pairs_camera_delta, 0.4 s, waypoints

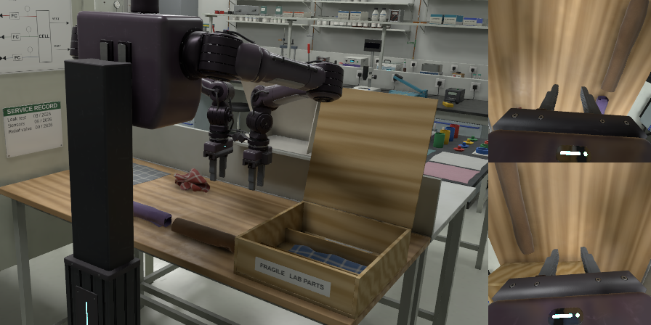R 39 71 1687, -4 96 27, 52 -21 83, 43. L -89 44 1762, -4 96 28, -52 21 -83, 43. Base. Camera 1544, 4 -96 -28

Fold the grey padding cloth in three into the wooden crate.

R: position x=+1 y=+0 z=-1 rotation rx=+0.1 ry=+0.0 rz=-0.1 | L: position x=+1 y=+0 z=-1 | base forward=+37 left=+123 turn_left=+1.3
